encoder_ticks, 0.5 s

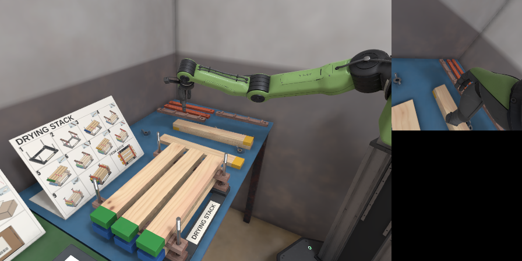R joints 42 57 51 -99 72, 399 -726 171, -6 -2 -100, -43 -90 4, 65, tips 15 7 125, 23 87 126, 6 87 126, -10 40 66. Torso joints 684. Base. Camera 880 155 609, -46 -74 -50, -86 52 3
2530,2693,2628,920,2872,65,15,7,125,23,87,126,6,87,126,-10,40,66,684,0,0,2048

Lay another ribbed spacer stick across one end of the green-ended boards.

2530,2691,2634,917,2874,65,15,7,125,23,87,126,6,88,126,-10,40,66,684,6,0,1991
